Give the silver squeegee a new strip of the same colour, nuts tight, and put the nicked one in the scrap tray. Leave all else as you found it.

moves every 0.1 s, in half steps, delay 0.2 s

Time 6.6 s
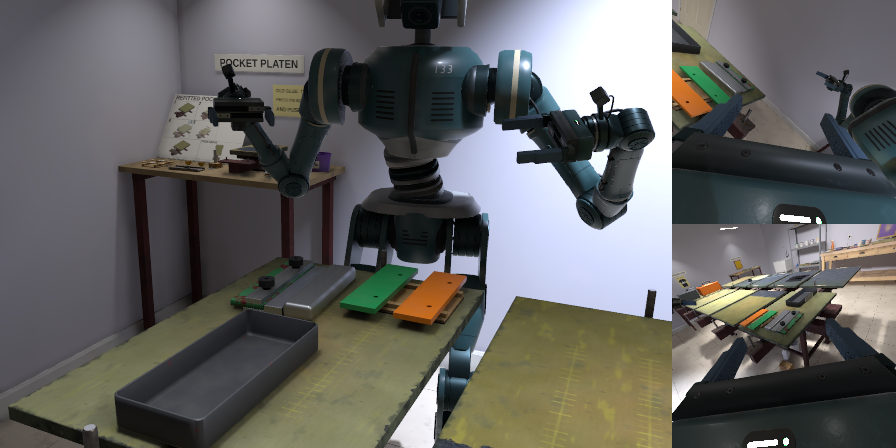C515 R449537600526515405404498474110e469586688 L578539543401511502498463593110e645581598

hold
R500494500 L500494500
R500480500e498482500 L500480500e500482500
R500466500e502464500 L500466500e500464500
R500460500e504458499 L500460500e500458502
R500466500e506462501 L500466500e499464504
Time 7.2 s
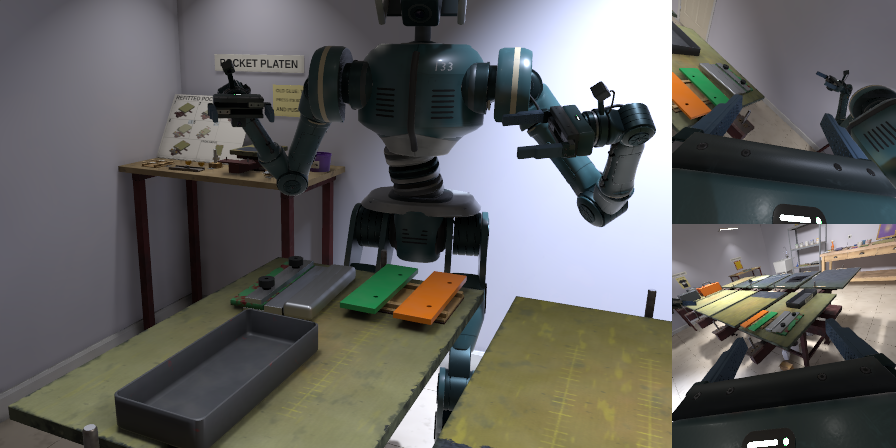C515 R449533600526515405404498474110e469582688 L578535543401511502498464593110e645577597

R500480500e504476501 L500480500e499476502
R500494500
hold
hold
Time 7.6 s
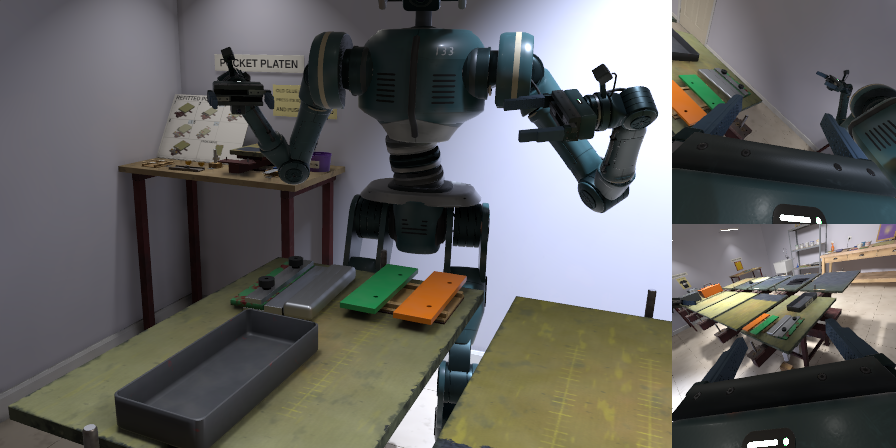C515 R449528600526515405404498474110e470577688 L578530543401511502498463593110e645572598

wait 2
B501501499
B505505496
B510510493
B515515489
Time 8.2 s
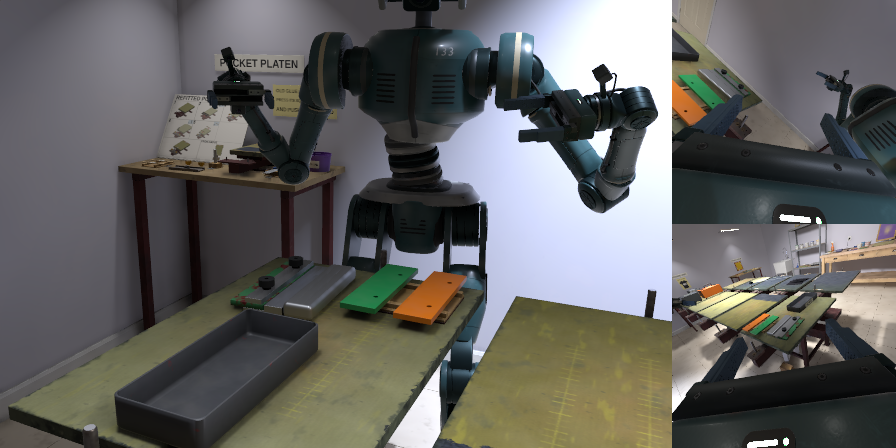C515 R449528600525515404403498474110e470577687 L578530543401511502498464593110e646572596

B520519485
B525523481
B529527479
B532530477
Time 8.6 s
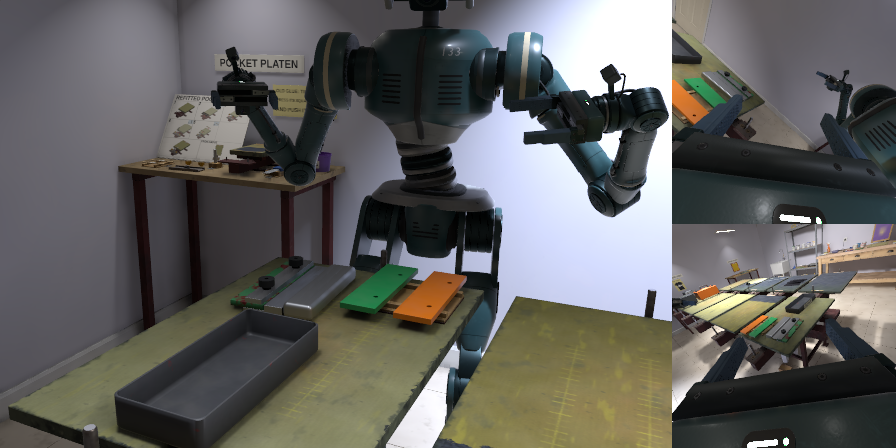C515 R452528595522515404403498478110e477577681 L579530533401511506502464593110e649572582

B534532475
B536533473
B538534472
B538535472
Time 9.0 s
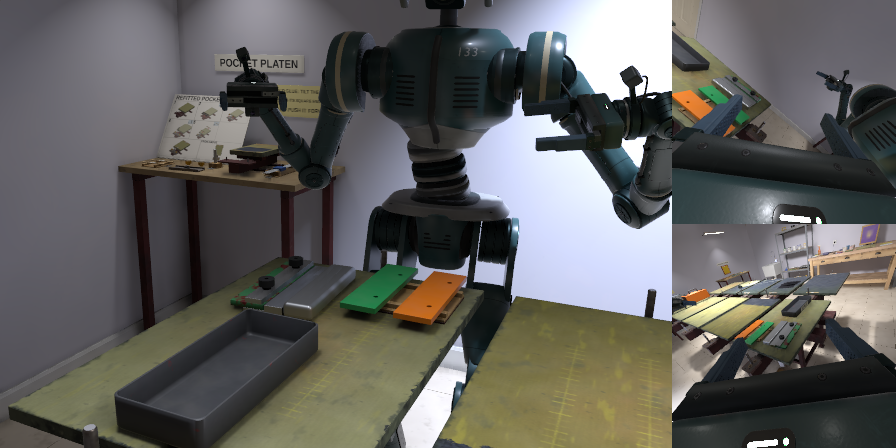C515 R457528585515515402401498485110e490577668 L579530513402511514509463593110e653572556

B538535472
B536533473
B534531475
B532529477
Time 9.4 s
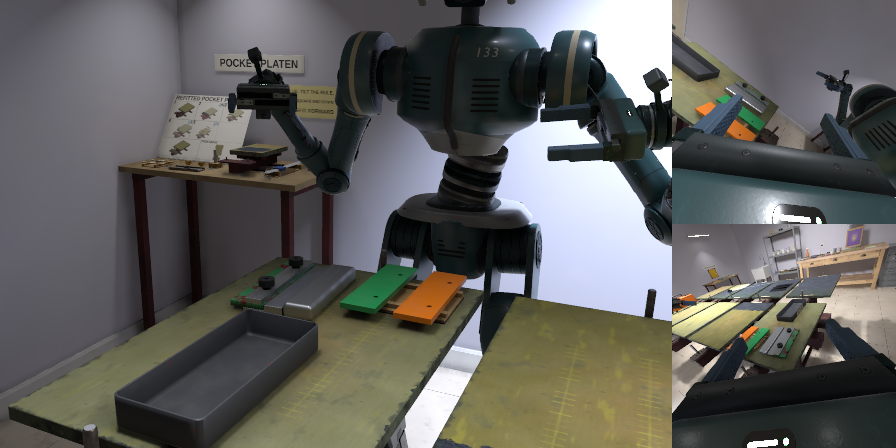C515 R462528572506515401400498494110e502577652 L578530490403511522517463592110e655572527

B529527479
B524523481
B520519485
B515515489
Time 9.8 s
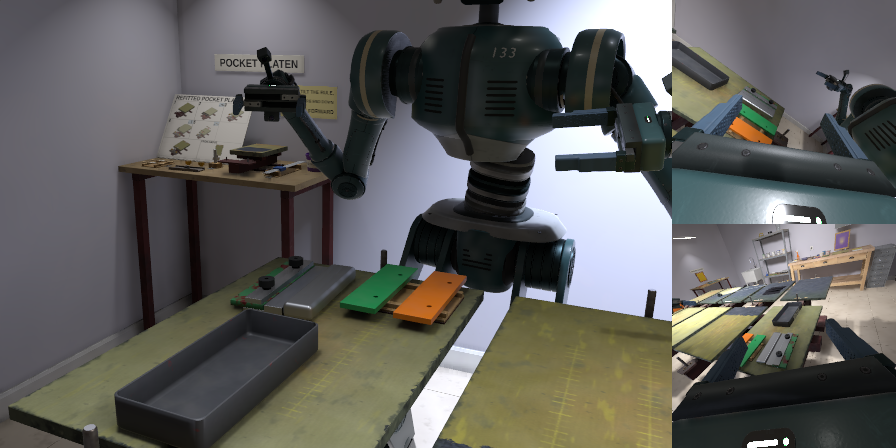C515 R466528562499515401400498501110e510577640 L575530472405511529523463590110e654572504

B510510492
B505505496
hold
hold
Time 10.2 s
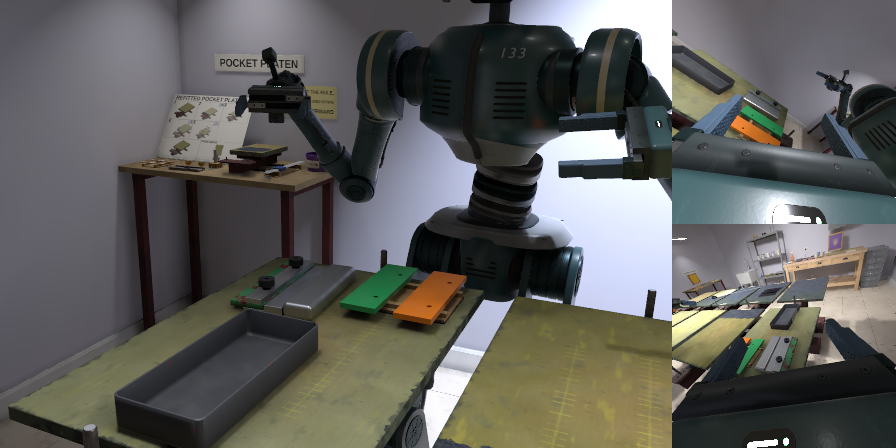C515 R467528557496515401400498504110e513577635 L573530464406511532526463589110e654572496

hold
hold
hold
E491501
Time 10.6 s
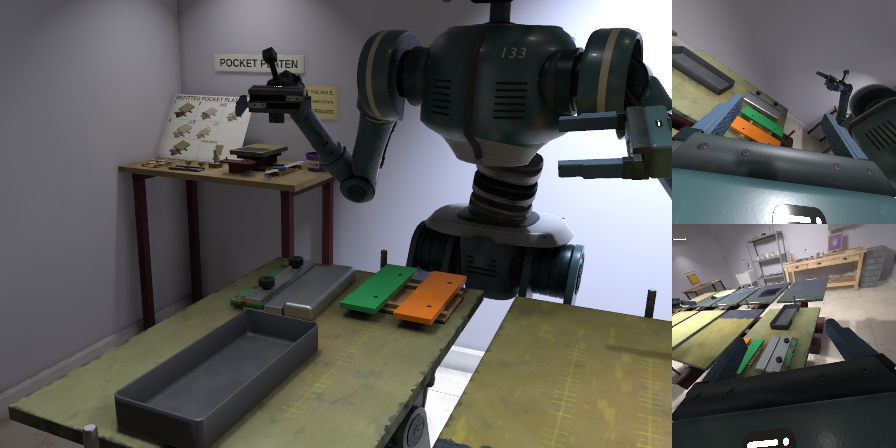C515 R467528557496515401400498504110e513577635 L573530464406511532526463589110e654572496

E471503
E453506
E451506
E466504
hold
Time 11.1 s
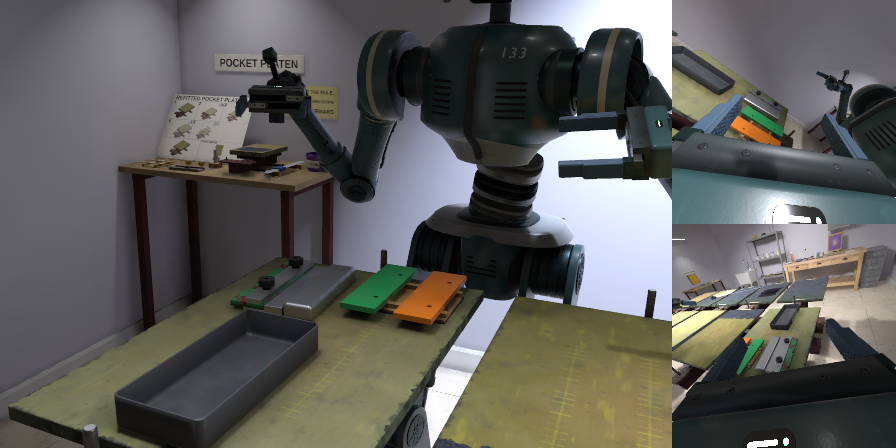C515 R467528557496515401400498504110e513577635 L573530464406511532526463589110e654572496

hold
hold
hold
hold
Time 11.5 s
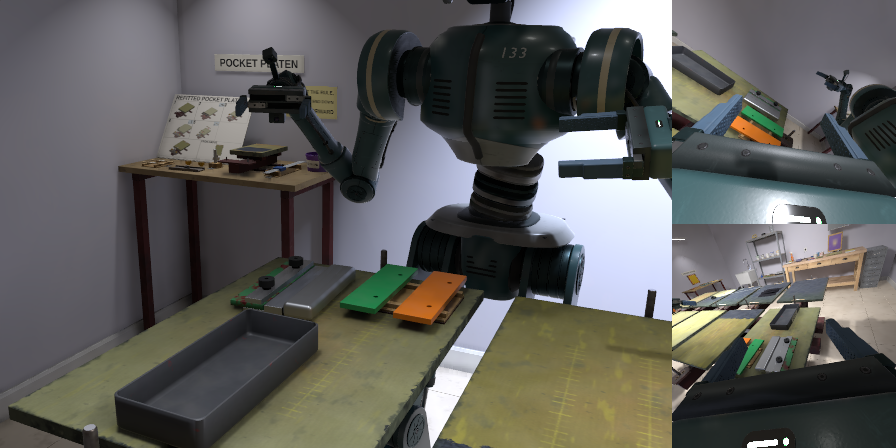C515 R467528557496515401400498504110e513577635 L573530464406511532526463589110e654572496

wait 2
L496500498
L486502497
L475506494501502501500
L465508492503502500500
L454510492503502500500
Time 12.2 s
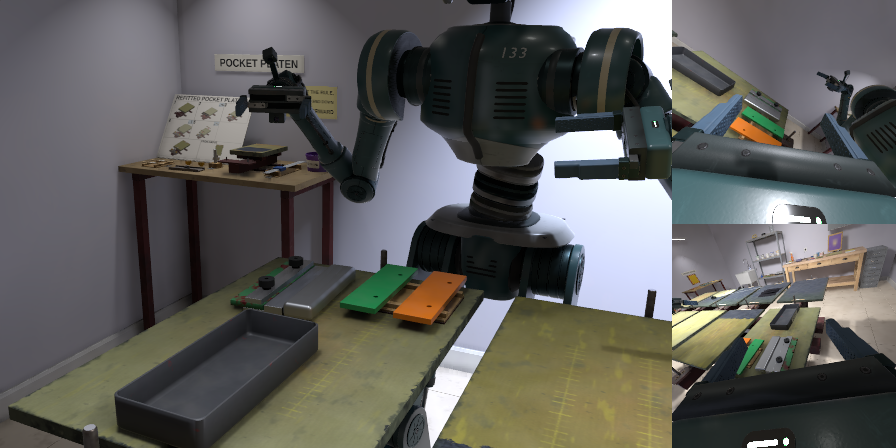C515 R467528557496515401400498504110e513577635 L570531463406511533527463589110e652572495

L441514493501504499500
L429516493e470494471
L421520495500504497500e468492469
L414526499499504496500e461490468
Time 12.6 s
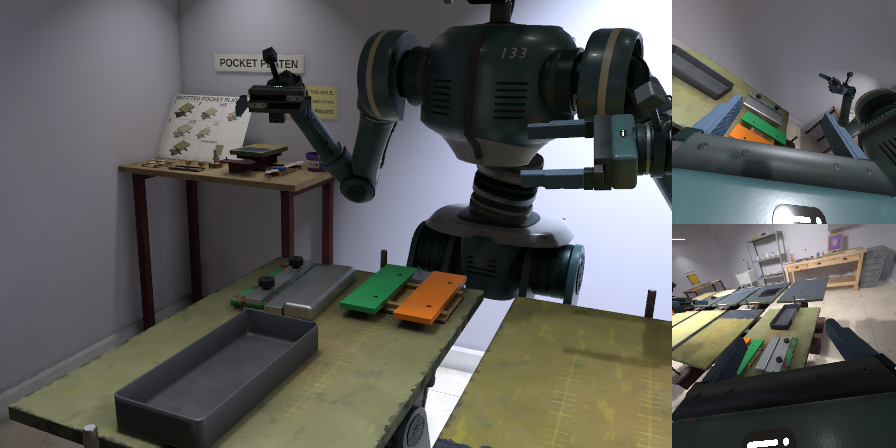C515 R467528557496515401400498504110e513577635 L557533462407511535529462588110e646572489

L406528506494504494500e457488466
L404532512492504491500e456484465
L402538516489506488500e454480463
L403544520486506488500e454478463
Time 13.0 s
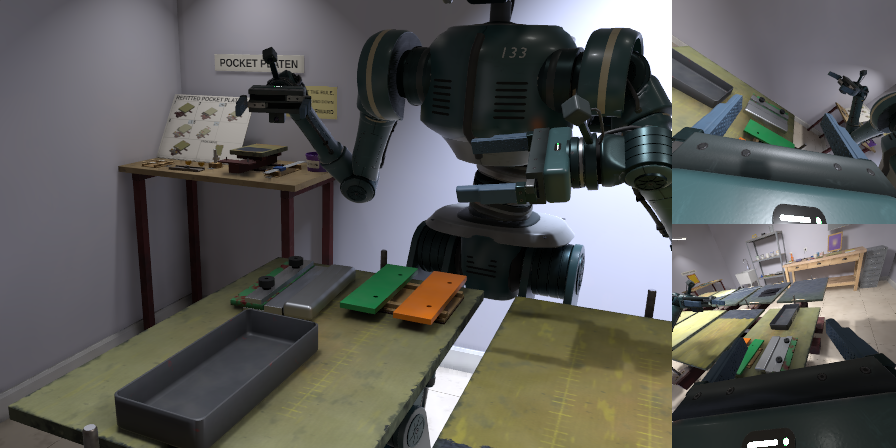C515 R467528557496515401400498504110e513577635 L537540463409517539531463588110e637569482

L406548523483504488500e456476465
L415550523479504487500e457472466
L424554522478504485500e458468468
L434556521476504487500e463468472
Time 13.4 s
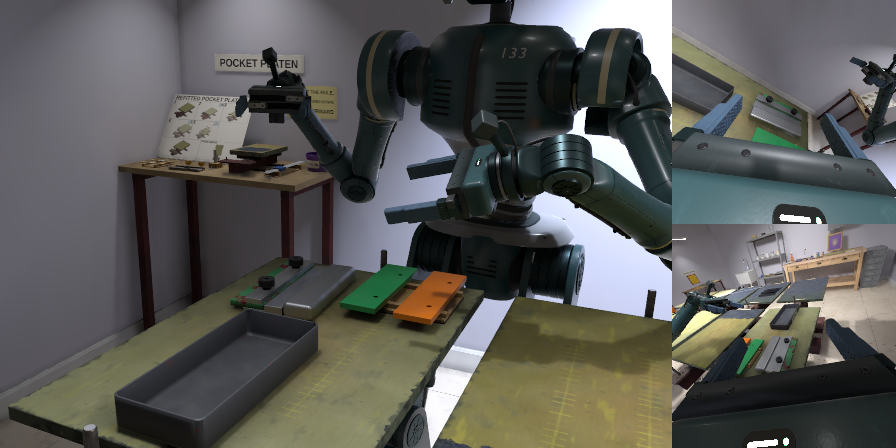C515 R467528557496515401400498504110e513577635 L516550468413530540532472591110e626564474

L443554518475504488500e465468475
L454552513475504488500e469470477
L463548508475504488500e472472479
L470542503478504491500e476474484
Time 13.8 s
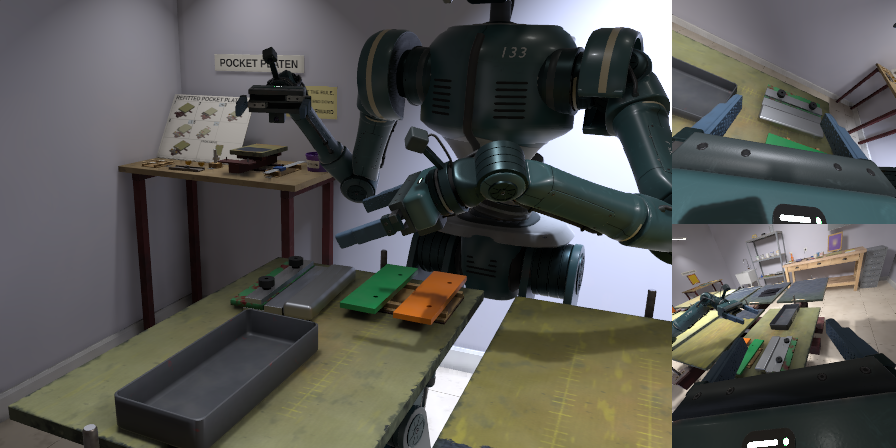C515 R467528557496515401400498504110e513577635 L503562472419546536533486593110e618557468

L479536501482504492500e482476487
L486528500486502494500e488482490
L490520498489500497500e492488494
L494510497493500498500
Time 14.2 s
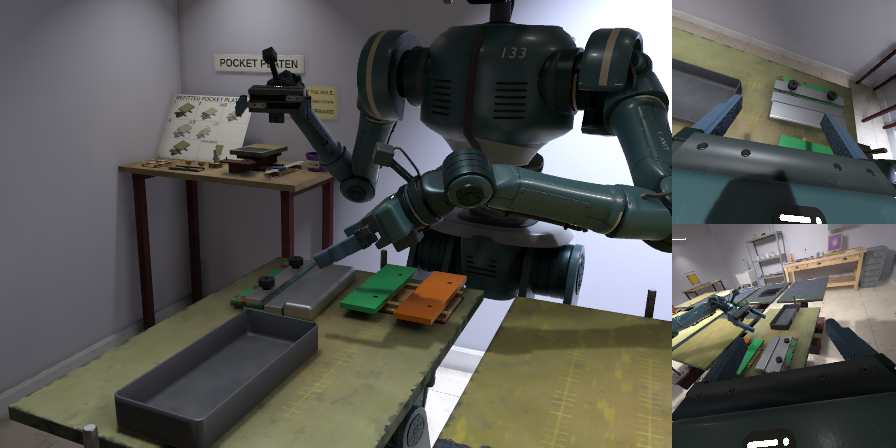C515 R467528557496515401400498504110e513577635 L498570472423555531535497594110e614552465

L499504499
hold
hold
hold
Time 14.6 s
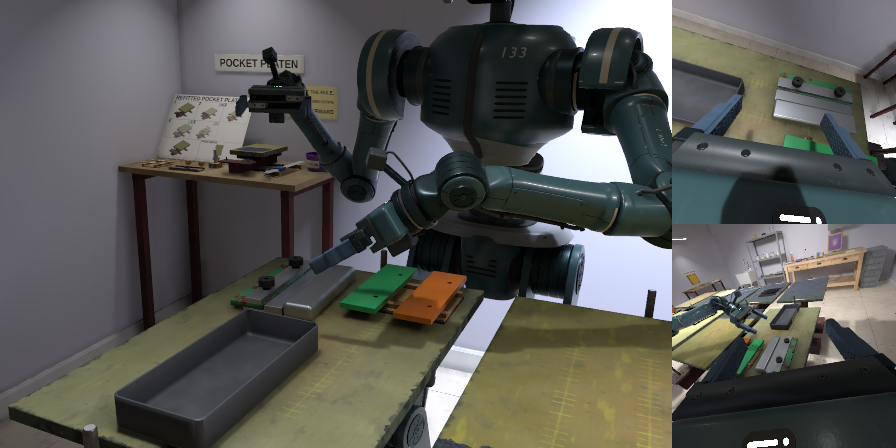C515 R467528557496515401400498504110e513577635 L497571472423557529535500594110e613551465

hold
R501498499499498499500
R503494494496496498500
R504492490493496496500
R506488486490494493500
R510482482489490491500e487502495
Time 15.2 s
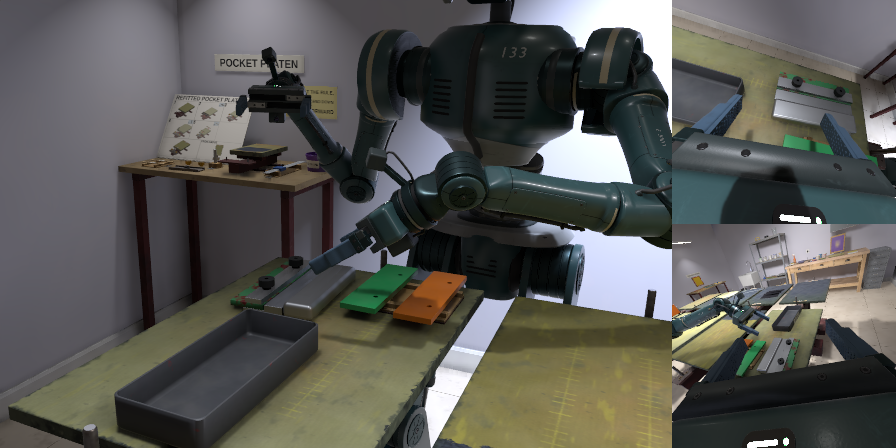C515 R468527556498512401400500502110e513577634 L497571472423557529535500594110e613551465

R512478480485486490500e484500498
R513476476482486487500e485502493
R515472475482484484500e482504487
R515468475479482481500e479502484
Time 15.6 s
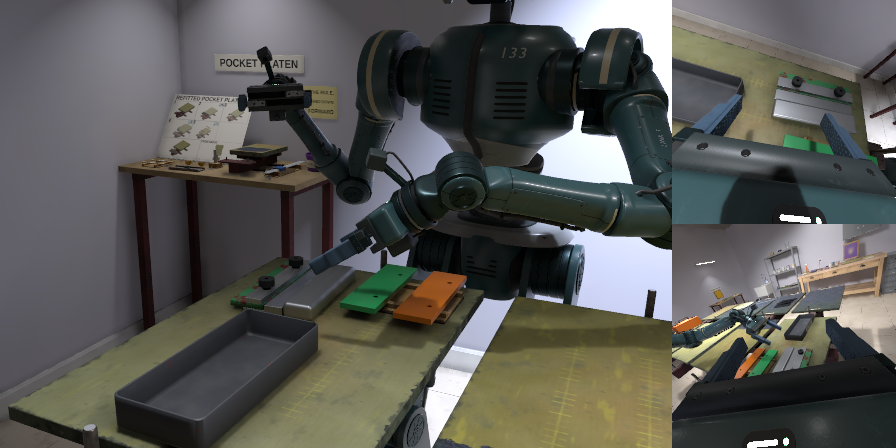C515 R470522551508501400401508492110e510578633 L497572472423557529535500594110e613551465

R516464474479480478500e478502485
R516462474478476474500e475502482
R515460472477474473500e474502481
R512458472478474468500e472502479
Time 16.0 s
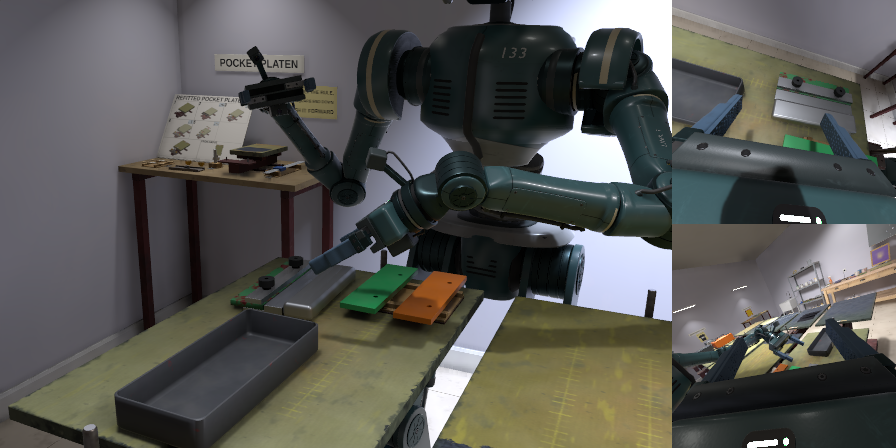C515 R474515545523482404406522474110e504578629 L497571472423557529535500594110e613551465

R511458471480474464500e471502478
R508458470480472461500e471502478
R504460469483470459500e468498478
R501464466487468454500e468496475
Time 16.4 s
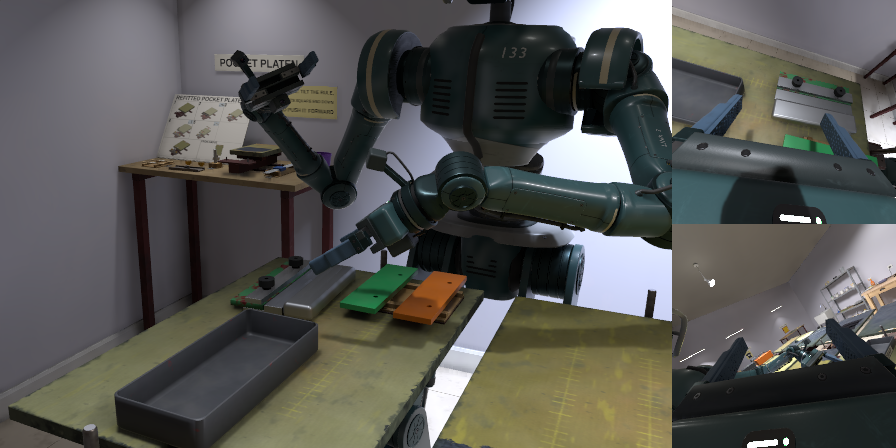C515 R476505539534460415423540450110e497578624 L497572472423557529535500594110e613551465

R495468460490468452500e467496474
R490476454494466450500e465494475
R489484447500466448500e465492475
R486492439506466445500e465490475
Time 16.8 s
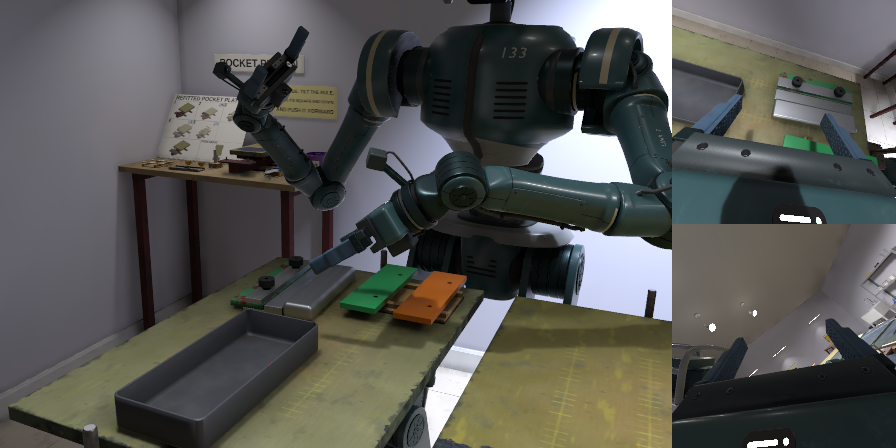C515 R475498530535440428457558431110e490577618 L497571472423557529535500594110e613551465

R485504429511468442500e464488476
R487518419518468441500e464486476
R490534411526468443500e464482476
R493550405533470444500e464478479
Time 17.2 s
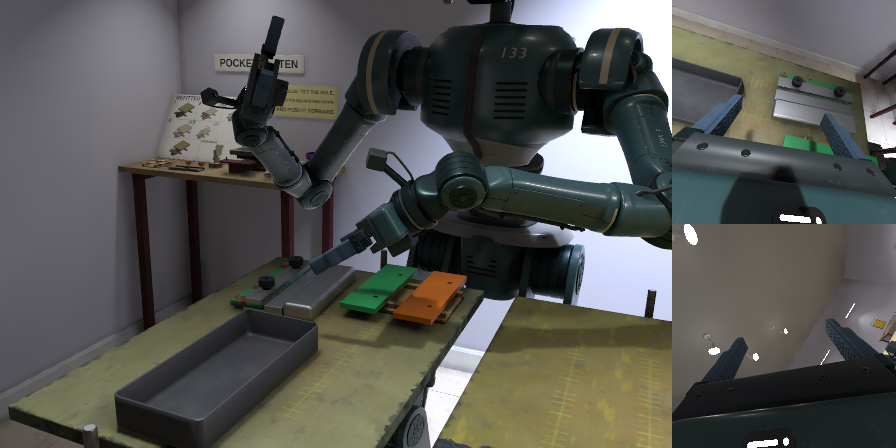C515 R472499514525433431504572431110e482575612 L497572472423557529535500594110e613551465

R498566402538474447500e462476481
R516570410538478461500e454466483
R540558432533480488500e439446494
R546546453530482508500e431430500
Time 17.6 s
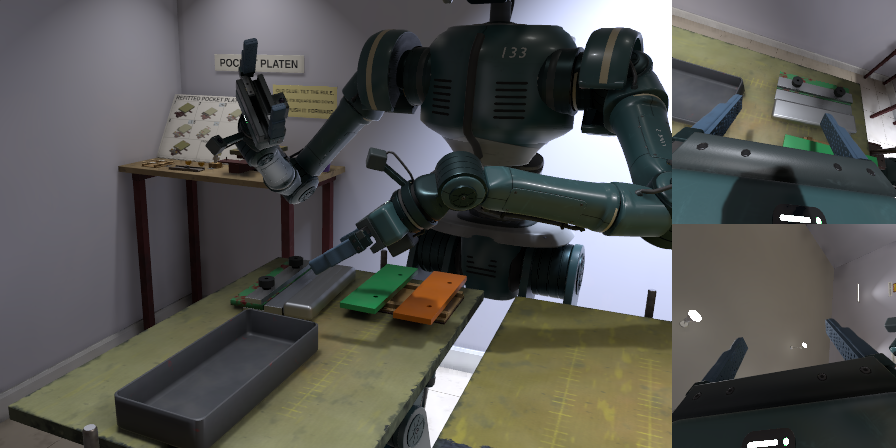C515 R473512493516445418545578456110e473569607 L497572472423557529535500594110e613551465

R531542457539480485500e436428494
R510540449552476445500
R500542448559478419500
R498550455562486414500
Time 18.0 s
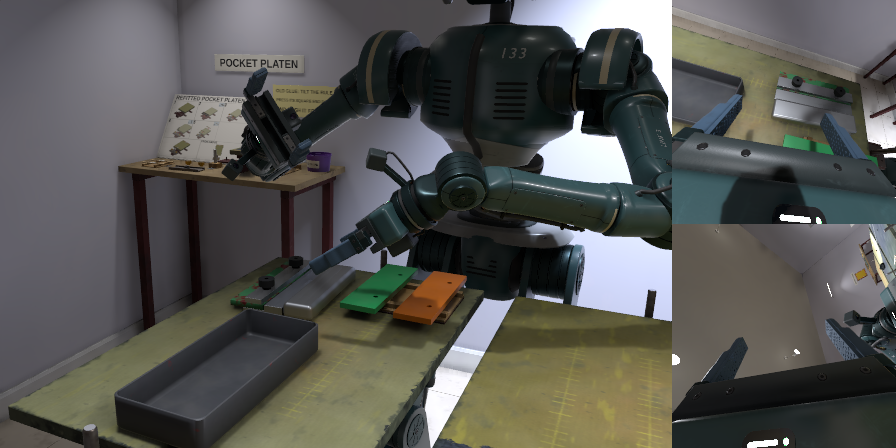C515 R479522482523467408565575489110e460555605 L497571472423557529535500594110e613551465

R501560463564492414500e474460478
R502566473563498415500e475458480
R500572486563506418500e478456482
R500574497564512420500e481458485
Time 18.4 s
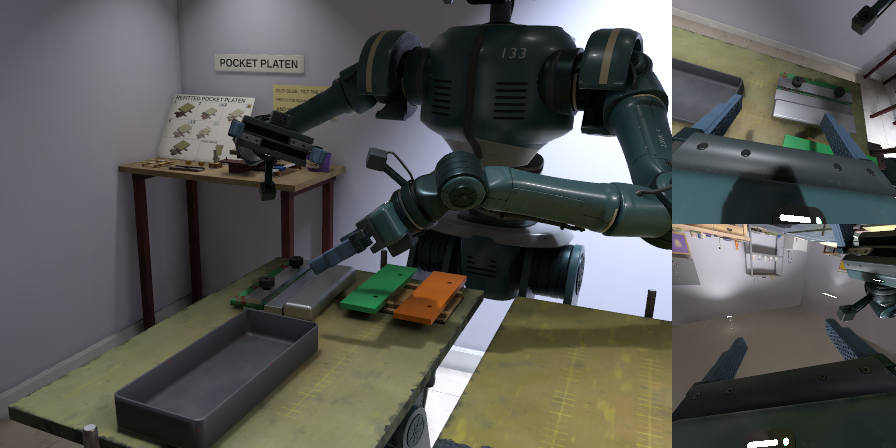C515 R478535473517499401597516517110e454547600 L497571472423557529535500594110e613551465

R501570507561518422500e483462485
R504564510557522429500e486470483
R508556514551526435500e491476481
R511550517548530440500e492478480
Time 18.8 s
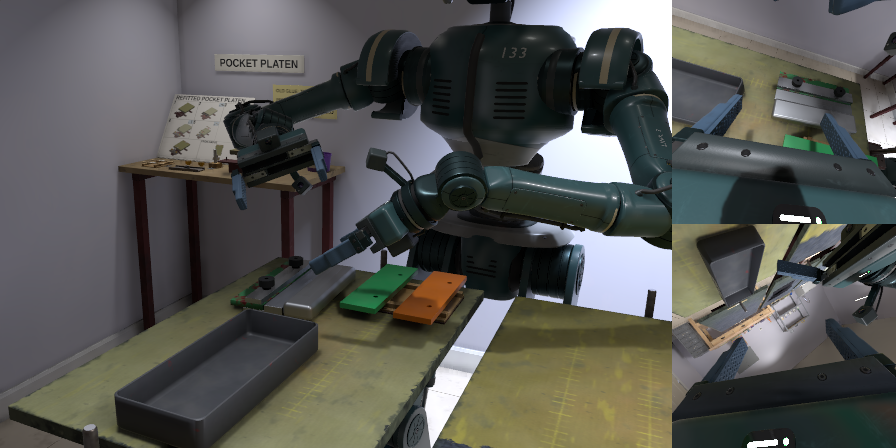C515 R478551474514535407589454496110e450539596 L497572472423557529535500594110e613551465

R511546523548534443500e493480481
R509544527548536449500e493480481
R511540531545538454500e495478480
R508536534544540459500e495478483
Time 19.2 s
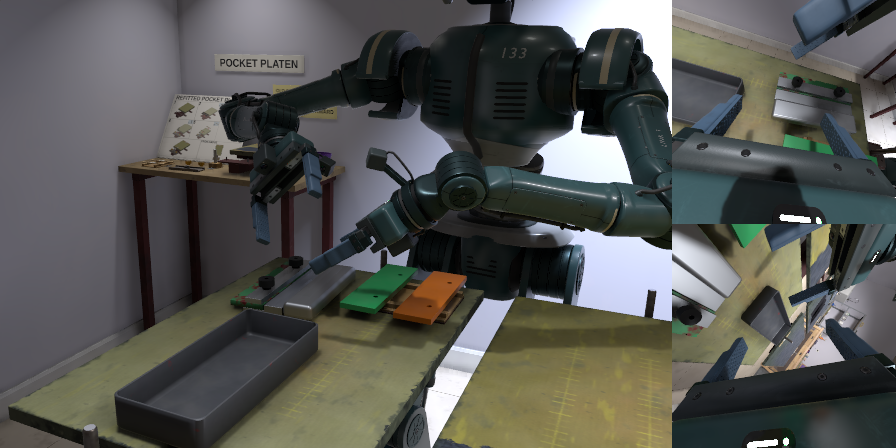C515 R481561479513560421556430455110e449534592 L497571472423557529535500594110e613551465

R505534540543542462500e495478486
R503530541542542469500e496480484
R502526542540542473500e496480487
R502522542539542477500e496480487
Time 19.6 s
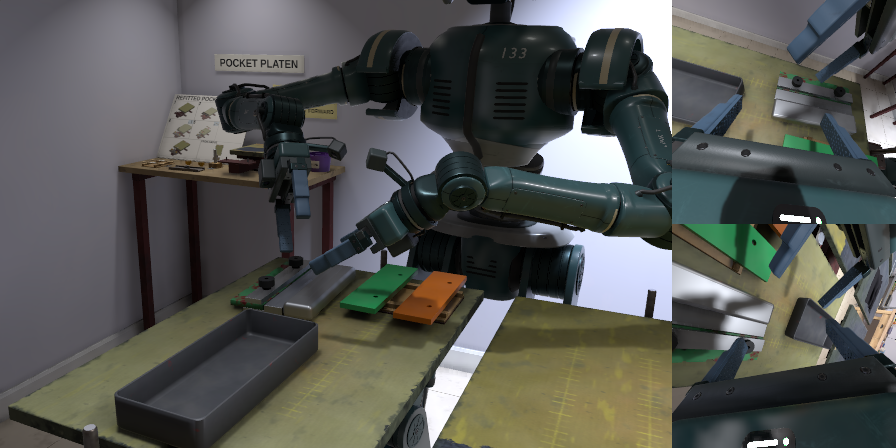C515 R482569487511580441515439422110e448529589 L497572472423557529535500594110e613551465

R500518544536542483500e496480490
R497514544533542485500e497482491
R496510542530540488500e499482490
R498508541530538491500e497482491
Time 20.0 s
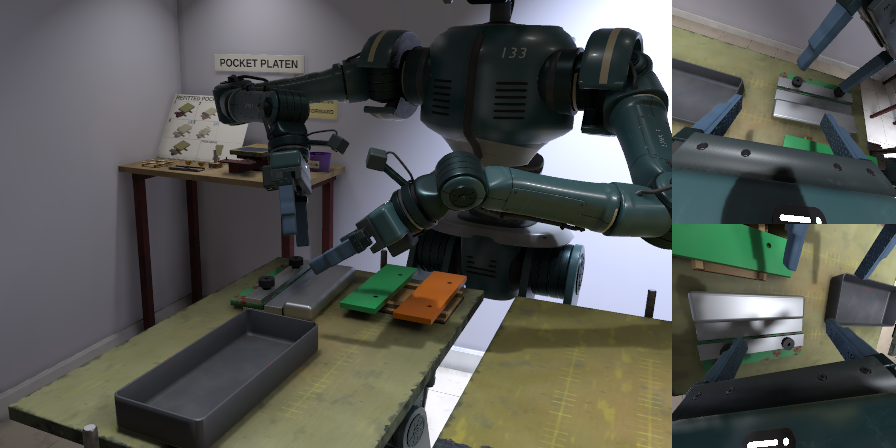C515 R482573497509592461479463409110e447525587 L497571472423557529535500594110e613551465

R496506540528536495500e497482491
R495504538526534498500e499488493
R495500535523530498500e500488492
R495500532520528498500e499484496
